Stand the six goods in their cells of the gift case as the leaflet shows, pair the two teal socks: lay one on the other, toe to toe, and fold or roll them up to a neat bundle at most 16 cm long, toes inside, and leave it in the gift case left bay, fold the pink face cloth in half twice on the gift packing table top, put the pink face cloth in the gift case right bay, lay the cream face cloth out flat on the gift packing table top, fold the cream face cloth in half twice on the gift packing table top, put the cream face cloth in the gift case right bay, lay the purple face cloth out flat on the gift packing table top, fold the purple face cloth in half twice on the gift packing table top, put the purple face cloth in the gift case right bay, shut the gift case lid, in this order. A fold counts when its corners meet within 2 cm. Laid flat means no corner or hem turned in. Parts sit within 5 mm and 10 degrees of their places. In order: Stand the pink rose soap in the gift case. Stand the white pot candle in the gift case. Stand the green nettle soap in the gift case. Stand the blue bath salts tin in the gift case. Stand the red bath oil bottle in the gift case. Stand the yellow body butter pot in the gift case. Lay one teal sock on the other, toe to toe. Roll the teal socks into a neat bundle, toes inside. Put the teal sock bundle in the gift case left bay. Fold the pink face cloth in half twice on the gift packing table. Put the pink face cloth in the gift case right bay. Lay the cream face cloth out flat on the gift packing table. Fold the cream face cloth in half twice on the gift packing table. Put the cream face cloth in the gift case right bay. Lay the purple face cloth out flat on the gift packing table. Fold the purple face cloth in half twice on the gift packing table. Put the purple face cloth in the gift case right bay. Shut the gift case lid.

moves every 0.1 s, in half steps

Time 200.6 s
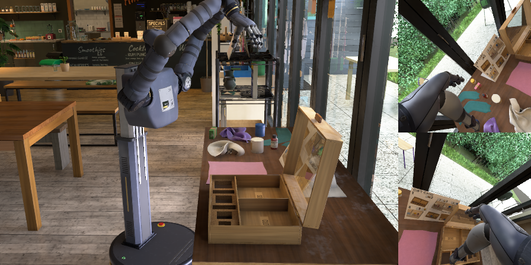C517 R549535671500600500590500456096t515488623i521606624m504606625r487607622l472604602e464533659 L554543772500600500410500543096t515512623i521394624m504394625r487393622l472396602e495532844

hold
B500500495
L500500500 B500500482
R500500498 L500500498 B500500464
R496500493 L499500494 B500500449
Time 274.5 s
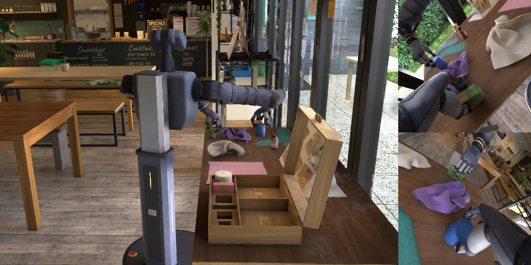C517 R587668828500600500407500537055t515510625i524580626m506580625r490540566l478539559e589609749 L515673822500600500404500527025t515474625i524435626m506435626r490460566l478461560e413631838

Rt500501500i500499500m501500500 Lt500498499i500501499m500502498
Rt501507499i499497499m500498499r500500498l501500499 Lt501491497i500503498m500504497r500500498l501500498
Rt501513498i499494499m500494498r500500497l501500497 Lt501486496i499507498m500507497r500500497
Rt501515498i499493499m500493498 Lt501485496i499507498l501500497
Rt501517498i499491499m500491498r500500497 Lt501485496i499508498m499508497r500500497l501500497
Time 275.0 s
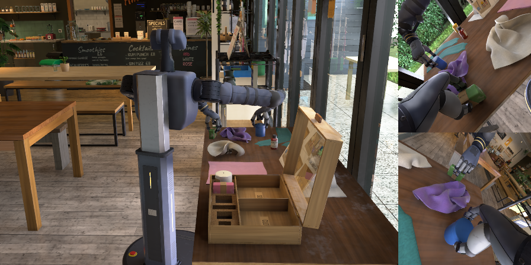C517 R587669828500600500407500537053t515512624i524580625m506580625r490540563l479539557e589609749 L515673822500600500404500527023t515473624i524435625m507435625r490460563l479461557e413631838

Ri499490499m500491499r500500497l501500498 Lr500500497
Rl501500498 Lr500500497l501500497
Rr500500497l500500498 Lr500500497
Rl500500498
Lr500499497l500500498
Rt500517498i500491499r500501497l500501498
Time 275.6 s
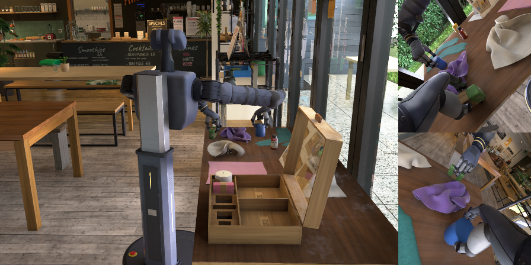C517 R587669828500600500407500537052t515512624i524579625m506579625r490540559l479540554e589609749 L515673822500600500404500527023t515473624i524435625m506435625r491460558l479461553e413631838

R498496500
Lr499499499l500499499
Rr500501499l500501499
hold
Lr500499499l500499499
R500496500t502517498r499501499l500501499
R500486500 L500492500
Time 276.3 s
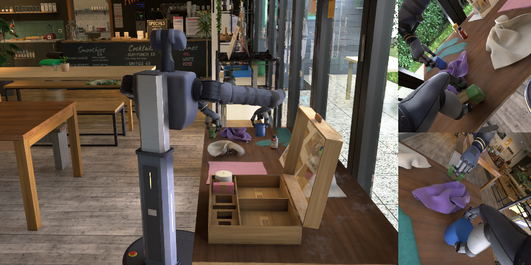C517 R586668828500600500407500537052t514512624i524579625m506579625r490542557l478542551e589609749 L515673822500600500404500527023t515473624i524435625m506435625r490458557l479459551e413631838

R498474498 L500484500r500499499l500499499
R498456498 L500470498
R500440498 L498460498
R498426500500502500500 L498452498e504470514
R496420499500504500500 L498446500
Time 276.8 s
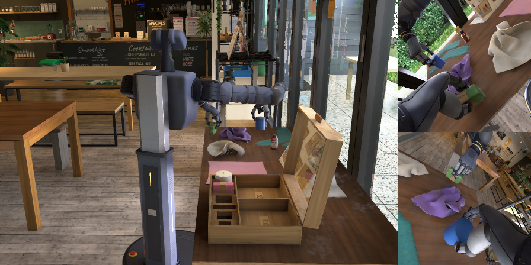C517 R586656828500600500407500538052t515512624i524579625m506579625r490542556l478542551e590604747 L515665822500600500404500527023t515473624i524435625m506435625r490457556l478458550e414627840

R490424497500510500500 L498442500
R481438494498518500500e509474473 L498442500
R475460491500526500500e512480464 L494444503500498502500
R472480489500530502500e511490458 L489448505500494502500
R472490489500530502500e509494459 L475456513500490500500
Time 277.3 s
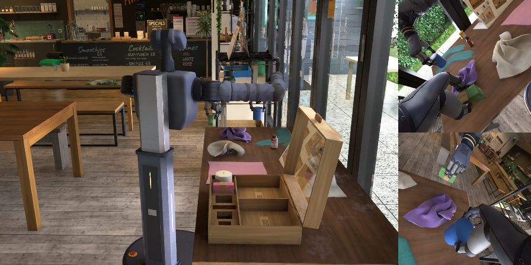C517 R581642827500600500416500554052t515512624i524579625m506579625r490542556l478542551e593599739 L514650823500600500403500525023t515473624i524435625m506435625r490457556l478458550e414619843

R471492492500530500500 L464464519500486500500
R469492492500530500500 L455476524500482500500
R471492492500530500500 L451486526500480500500
R472492489500532500500 L451492526500478500500
R472492489500532502500 L453492526500478500500
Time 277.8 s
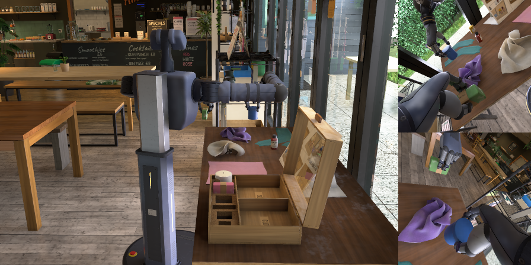C517 R574641824500600500435500576052t515512624i525579625m506579625r490542556l478542551e594597730 L502644829500600500400500508023t515473624i524435625m506435625r490457556l478458550e402617844

R471492492502530502500 L453494526498480500500
R471492492502530500500 L453494526500480500500
R471492492500530500500 L451492526500480500500
R470492490500530500500 L451492526500480500500
R472494489500530500500 L453494526500480502500
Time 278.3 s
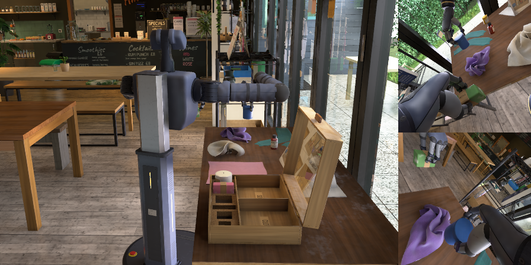C517 R566639822500600500460500591052t515512624i525579625m506579625r490542556l478542551e594596723 L489642837501600500401501489023t515473624i524435625m506435625r490457556l478458550e388616842

R471494492500530500500 L453494526500480502500
R471492492500530500500 L453494526500480500500
R471492492500532500500 L453494526500480500500
R472492489500532500500 L451492526500480500500
R470492490498530502500e501490508 L451492526500480500500
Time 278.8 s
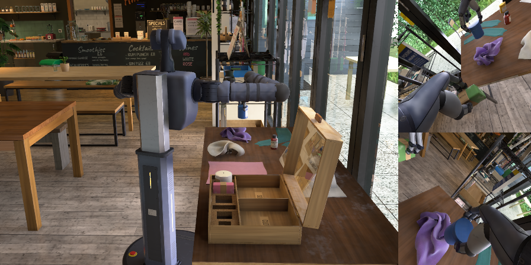C517 R558638820500600501488499599052t515512624i525579625m506579625r490542556l478542551e594595722 L476641844500600500405500470023t515473624i524435625m506435625r490457556l478458550e375614838

R470494490498530502500 L453494526500480502500
R471494492500530500500 L453492526500480502500t501485496m500507498
R471494492500530500500 L453492526500480500500
R473492491500530500500 L455494524500480500500
R475492493500526500500 L460494521500482500500e464486482
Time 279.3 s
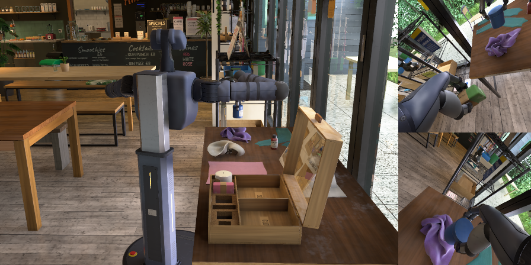C517 R551636817500600500513500599052t515512624i525579625m506579625r490542556l478542551e594594727 L465639851500600500411500454023t515473624i524435625m506435625r490457556l478458550e364611833

R479494495500522500500 L468494518500486500500e470484486
R487496496498516500500 L477496513500490500500
R492498497498508500500 L485498508500494502500
hold
R498498498500502500500
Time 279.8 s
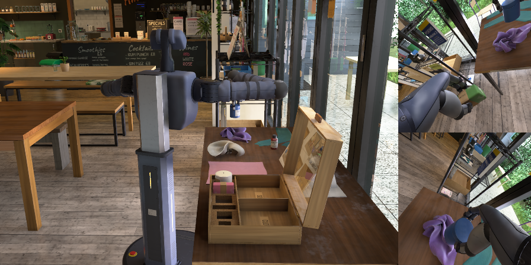C517 R547635816500600500528500596052t515512624i525579625m506579625r490542556l478542551e594594731 L458639854500600500416500445023t515473624i524435625m506435625r490457556l478458550e360609830

R500498498
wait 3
R500500500
hold
R500500498
hold
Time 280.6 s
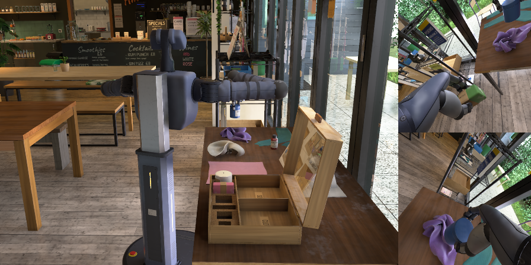C517 R547636816500600500529500596052t515512624i525579625m506579625r490542556l478542551e594594731 L458639854499600500416499445023t515473624i524435625m506435625r490457556l478458550e360609831

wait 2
B500500499
B500500496
R500498500 B500500491
B500500485
B500500480
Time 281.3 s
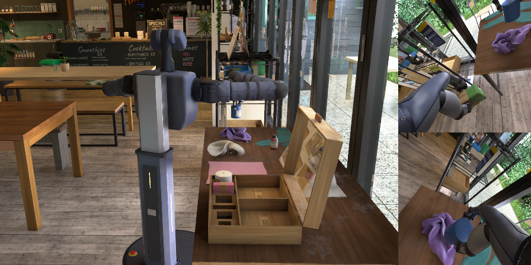C517 R549636814500600500531500595052t515512624i525579625m506579625r490542556l478542551e594594728 L461639854499600500415500447023t515473624i524435625m506435625r490457556l478458550e362609833

B500500475
B500500471
R500498498 B500500466
B500500462
R501498498 L501498498t502484496i498508498 B500500457
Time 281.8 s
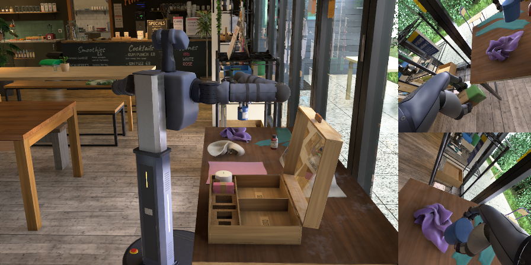C517 R559636802500600500542500591052t515512624i525579625m506579625r490542556l478542551e593594711 L475639852499600500409499457023t515473624i524435625m506435625r490457556l478458550e375609843

B500500453
B500500449
B500500445
L500498500499500498500 B500500441
B500500437
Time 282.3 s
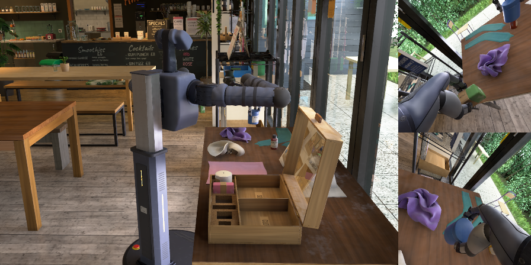C517 R572636779500600500559500581052t515512624i525579625m506579625r490542556l478542551e587594684 L500638845500600500403500476023t516473624i523434625m506435626r490457556l478458550e399609856

B500500434
Ri498491499r500501500 L499500498 B500500431
B500500428
R499498498 B500500426
B500500423
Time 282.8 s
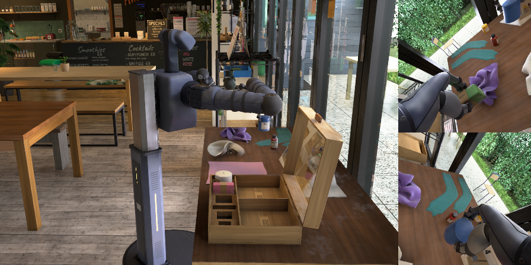C517 R581636746500600500578500562052t515512624i524579625m506579625r490543556l478542551e571594650 L529639829500600500400500503023t516473624i523434625m506435626r490457556l478458550e435609865

B500500421
L501498499 B500500419
B500500417
R498498499 B500500416
B500500415
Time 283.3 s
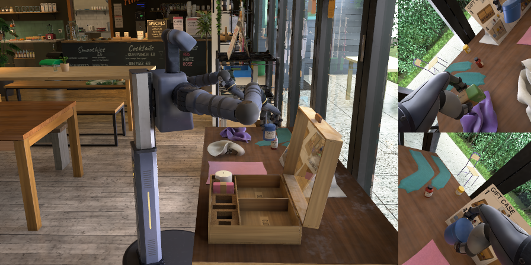C517 R581636706500600500593500536052t515512624i524579625m506579625r490543556l478542551e541594618 L557639801500600500406500533023t516473624i523434625m506435626r490457556l478458550e478609864

R498498499 B500500414
B500500413
B500500413
B500500413
Lt500485496 B500500413
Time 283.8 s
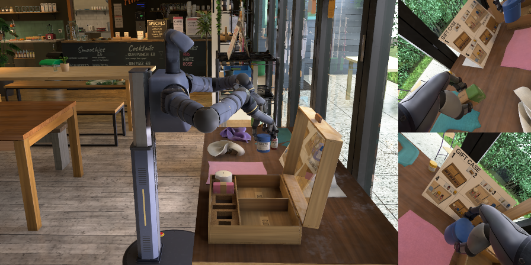C517 R569636670500600500600500507052t515512624i524579625m506579625r490543556l478542551e501594595 L573639767500600500419500559023t516473624i523434625m506435626r490457556l478458550e521609849

B500500413
B500500415
Rm501491497 B500500416
B500500418
B500500419
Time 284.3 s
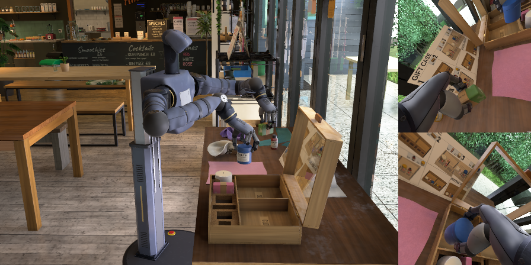C517 R544636636500600500597500475052t515512624i524579625m506579625r490543556l478542551e457594587 L580639727500600500442500582023t515473624i523435625m506435626r490457556l478458550e555609821

B500500421
B500500424
B500500427
B500500429
L499498503 B500500432
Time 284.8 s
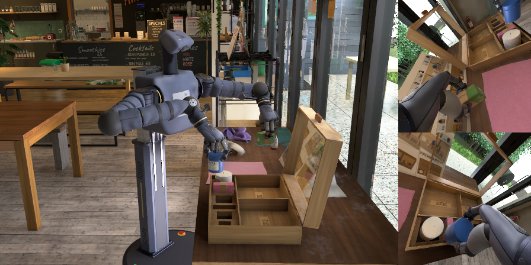C517 R511636612500600500584500446052t515512624i524579625m507579625r490543556l478542551e417594591 L573639687500600500471500596023t515473624i523435625m506435626r490457556l478458550e578609788

B500500435
B500500439
B500500443
R501498502 B500500447
L501500502 B500500451
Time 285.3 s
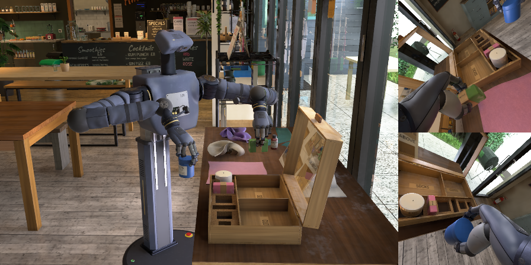C517 R484636602500600500570500428052t515512624i524579625m507579625r490543556l478542551e387594603 L561638661500600500493500600023t515473624i523435625m506435626r490457556l478458550e588609759

B500500455
B500500459
L500498503 B500500463
B500500468
R501498501 B500500473
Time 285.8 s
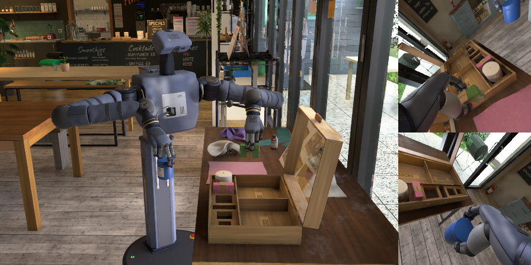C517 R464636599500600500558500419052t515512624i524579625m507579625r490543556l478542551e369594614 L550638646500600500508500600023t515473624i523435625m506435626r490457556l478458550e591609738

B500500478
L501500501 B500500483
R503498500 B500500488
B500500492
hold
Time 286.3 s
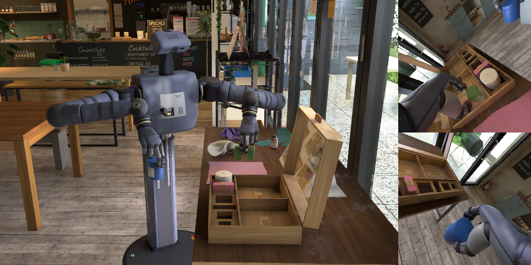C517 R457636598500600500553500415052t515512624i524579625m507579625r490543556l478542551e363594619 L545639640500600500514500599023t515473624i523435625m506435626r490457556l478458550e592609730

hold
hold
L495500490
L490500478
L486502461500498500500
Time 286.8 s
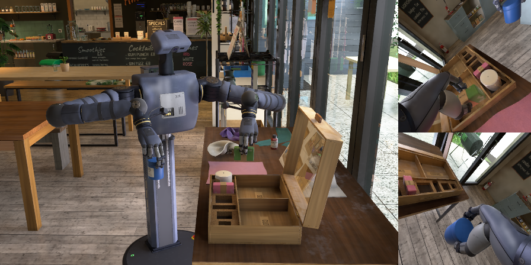C517 R457636598500600500553500415052t515512624i524579625m507579625r490543556l478542551e363594619 L544639638500600500514500599023t515473624i523435625m506435626r490457556l478458550e591610727

L481502446500496500500
L475502435500496500500
L472502427499496499500
L471504424499496499500
L471504424499496499500
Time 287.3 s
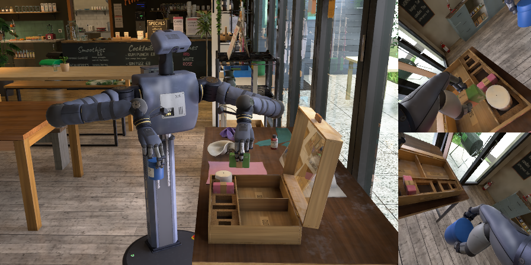C517 R457636598500600500553500415052t515512624i524579625m507579625r490543556l478542551e363594619 L537640620500600500511500599023t515473624i523435625m506435626r490457556l478458550e585613708

L470504422499496499500
R499498501 L470504422500496500500
L470504422499496501500
L470502422497496500500
L471504424499496499500e454490438
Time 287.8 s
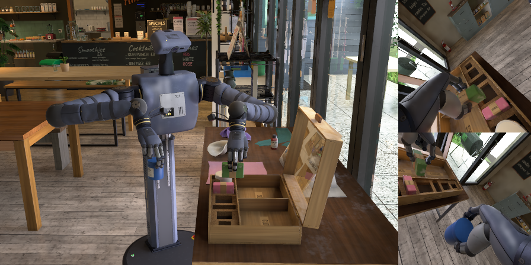C517 R457636598500600500553500415052t515512624i524579625m507579625r490543556l478542551e363594619 L529641599499600500507500600023t515473624i523435625m506435626r490457556l478458550e574613688

L473504422499496499500e451488441
L473508422497496500500e446492441
Rt501516498m499492498 L473516428497496500500e446496449
R500498500 L480538447
L488560468499498499500
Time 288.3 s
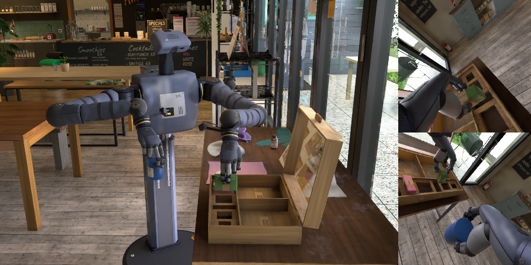C517 R457636598500600500553500415052t515512624i524579625m506578625r490543556l478542551e363594619 L522646579500600500504500600023t515473624i523435625m506435626r490457556l478458550e560612674

L496566486
L500556497
L501538501
L501524501
hold
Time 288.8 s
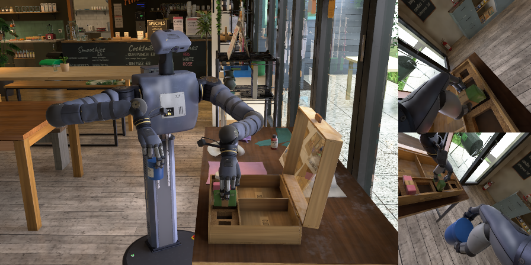C517 R457636598500600500553500415052t515512624i524579625m506578625r490543556l478542551e363594619 L522659577500600500503500600023t515473624i523435625m506435626r490457556l478458550e557618674

hold
Rt500517498 L500498500
hold
hold
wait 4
L499500501
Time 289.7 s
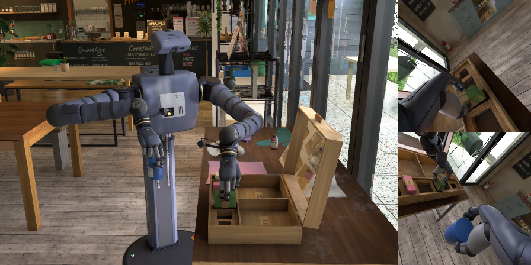C517 R457636598500600500553500415052t515512624i524579625m506579625r490543556l478542551e362594619 L522660577500600500503500600023t515473624i523435625m506435626r490457556l478458550e557618674

L499502501
L500506500500502503500
L500508500500504503500
L500510500
L500512500
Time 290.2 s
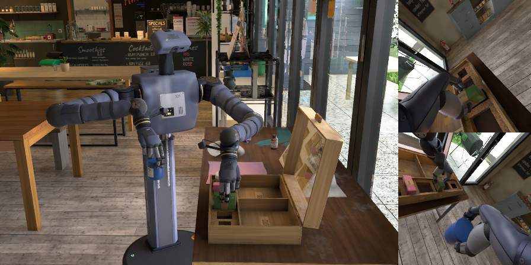C517 R457636598500600500553500415052t515512624i524579625m506579625r490543556l478542551e362594619 L521662577499600500505500600023t515473624i523435625m506435626r490457556l478458550e557619675

L500514500
L500514500
L499512501
L499510501
L500508500
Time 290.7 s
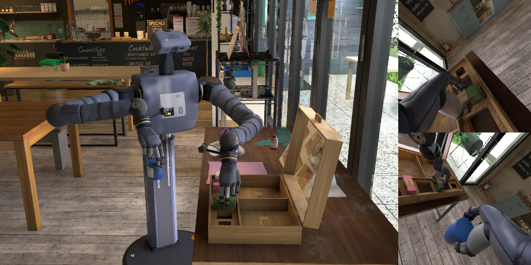C517 R457636598500600500553500415052t515512624i524579625m506579625r490543556l478542551e362594619 L521666577499600500505500600023t515473624i523435625m506435626r490457556l478458550e556621675

L501504501
hold
hold
L500500500t501489497i500506499m500506498
Lt500496499i500502499m500502499
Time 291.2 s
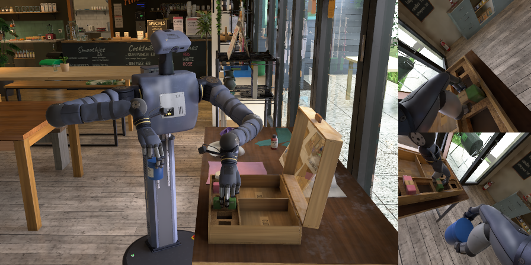C517 R457636598500600500553500415052t515512624i524579625m506579625r490543556l478542551e362594619 L521666577499600500505500600023t515473624i523435625m506435626r490457556l478458550e556622675

Lt500501500i500499500m500499500
Lt500502500i499498500m500498500
Lt500503500i500496500m500496500
Lt500504500i500495500m500495500
Lt500505500i501495500m500494500r500500503l500501503
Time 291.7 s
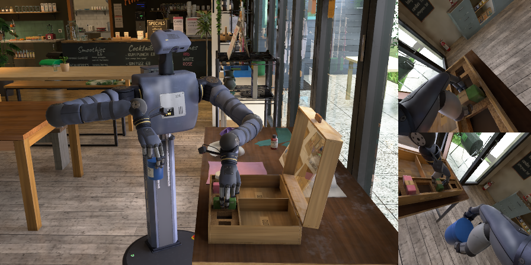C517 R457636598500600500553500415052t515512624i524579625m506579625r490543556l478542551e362594619 L521666577499600500505500600033t515477624i523430625m506430626r490457556l478458550e556622675

Lt500503500i501496500r500501503
Lr500502507l501502506
Lr500501504l500501503
hold
Lr500500502l500500502
Ll500500503
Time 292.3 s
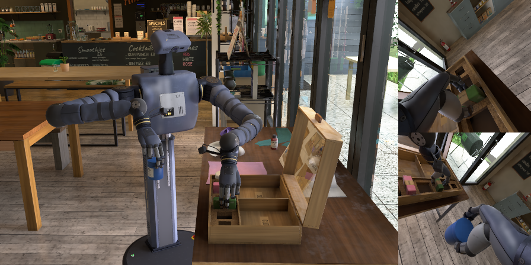C517 R457636598500600500553500415052t515512624i524579625m506579625r490543556l478542551e362594619 L521666577499600500505500600038t515480624i524427625m506427626r490459562l478460556e556622675

Lr500500502l501500502
Lr500500502l501500502
L501498501
L501488501r500500502
L500474500r500501501
L499460501
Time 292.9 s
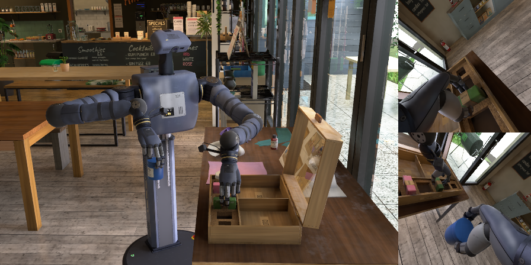C517 R457636598500600500553500415052t515512624i524579625m506579625r490543556l478542551e362594619 L521664577499600500505500600038t515480624i524427625m506427626r490459566l479460559e557620675

L499452501e508472494
L501458501
L500474500
L500488500
hold
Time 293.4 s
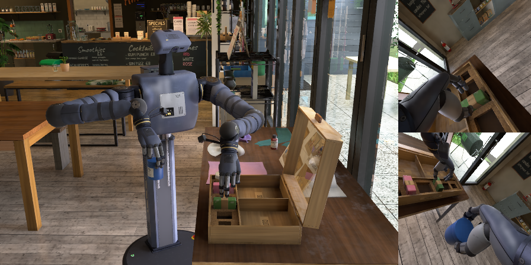C517 R457636598500600500553500415052t515512624i524579625m506579625r490543556l478542551e362594619 L521655577499600500505500600038t515480624i524427625m506427626r490460566l479460559e558616674

hold
hold
L500486500t500508500i500492500m500492500
L500470503t500511500i500489500m500489500
L500452506
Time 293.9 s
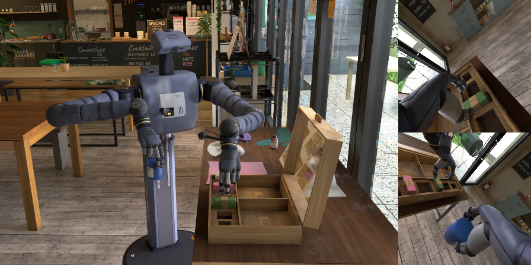C517 R457636598500600500553500415052t515512624i524579625m506579625r490543556l478542551e363594619 L521652577499600500505500600050t515485624i524420626m506420626r490460566l479460559e558614674

L506442514500498500500
L518448537
L531464565500496500500
L540480581500494500500
L540492587501494501500e562502566
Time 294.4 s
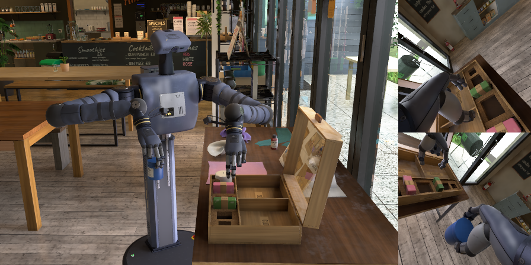C517 R457636598500600500553500415052t515512624i524579625m506579625r490543556l478542551e362594619 L527641590499600499502501600060t515490624i524416625m506416626r490460566l479460559e569612682

L539498588503494500500
L540500587503494500500
L540498587501494501500
L540498587501494501500
L541500590503494500500
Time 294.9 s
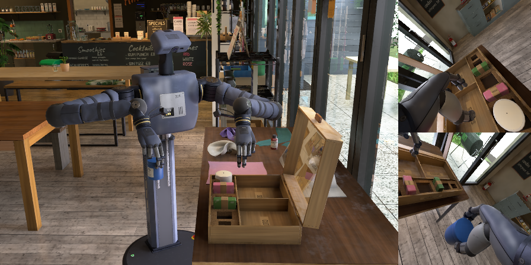C517 R457636598500600500553500415052t515512624i524579625m506579625r490543556l478542551e362594619 L539640615499600499495501600060t515490624i524416625m506416626r490460566l479460559e583613702

R501498501 L541498590501494499500
R508498500500502500500 L540498587500494500500
R520498499500504500500 L539498586501494501500
R534500498500506500500 L540500587503494500500
R547500499500510500500 L540498587503494500500e519472599
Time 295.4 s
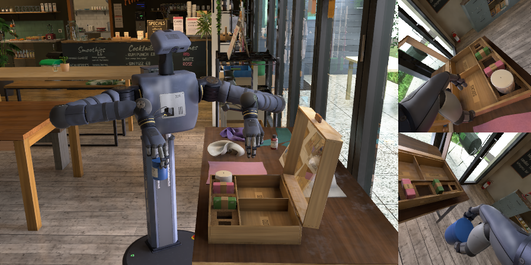C517 R461636598500600500551500414052t515512624i524579625m506579625r490543556l478542551e367594616 L549640637500600499490501599060t515490624i524416625m506416626r490460566l479460559e591611727

R556500497500512500500 L540498587501494501500
R564498498499512501500 L540498587500494500500
R566498498499512501500 L540498587500494500500
R568498496499514499500 L540496587501494501500
R568500496499514499500 L539496586503494500500
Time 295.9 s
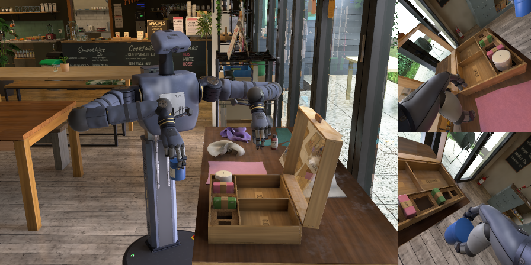C517 R480636597500600500539500408052t514512624i524579625m506579625r490543556l478542551e388595607 L561639663500600500484500599060t515490624i524416625m506416626r490460566l479460559e591600758

R566500498500512500500e583494482 L539498586501494499500
R566500498500512500500e581490487 L539498586500494500500
R568498496500514500500 L539498586500494500500
R568498496500514500500 L534498573
R568498496499512499500 L528498559501496501500
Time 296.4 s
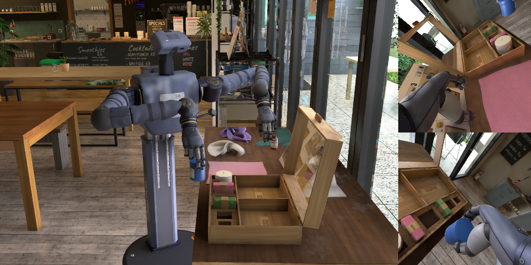C517 R498636595500600500527500404052t514512624i524579625m506579625r490543556l478542551e410594604 L571638684500600500479500598060t515490624i524416625m506416626r490460566l479460559e577583786

R566502495499512499500 L519498541
R566502495500512500500 L513498525500498500500
R568500496500514500500 L506500511
R566502498499514499500 L502500504
R558516498499512499500e563504516
